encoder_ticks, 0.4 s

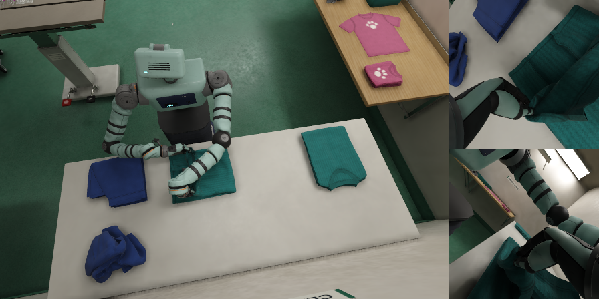R joints 38 43 -33 131 99 -60 -10, 349 0 93, 0 52 -85, 0 85 52, 1, tips 12 29 105, 17 41 105, 4 44 107. L joints 93 14 -53 54 108 -121 10, 580 -2 94, 0 60 -80, -10 79 60, 0, tips 13 -33 105, 17 -46 105, 4 -44 105. Torso joints 177. Base. Camera 798 127 1147, -37 7 -93, 18 98 0
2479,2535,1668,3542,3174,1361,1940,1,12,29,105,17,41,105,4,44,107,3108,2205,1441,2659,3276,672,2158,0,13,-33,105,17,-46,105,4,-44,105,177,0,0,2048

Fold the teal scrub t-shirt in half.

2410,2537,1681,3519,3210,1384,1824,0,19,70,80,15,18,90,4,27,97,3103,2161,1415,2612,3211,711,2157,0,19,-73,79,16,-23,91,4,-30,97,177,0,0,2048
